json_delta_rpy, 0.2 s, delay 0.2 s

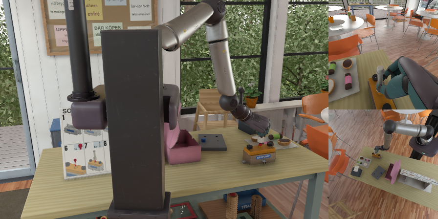R 372 -450 132, 52 -21 -83, -34 -94 2, 1, tips 16 35 125, 16 58 126, 7 45 63, -10 43 56, -22 42 51. Base. Camera -823 -139 589, 96 8 -28, 8 -100 -2

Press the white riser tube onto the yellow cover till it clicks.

{"arm": {"position": {"x": -0.3, "y": -0.2, "z": -0.5}, "rotation": {"roll": -0.3, "pitch": 0.3, "yaw": 0.0}, "grip": 0.00}}
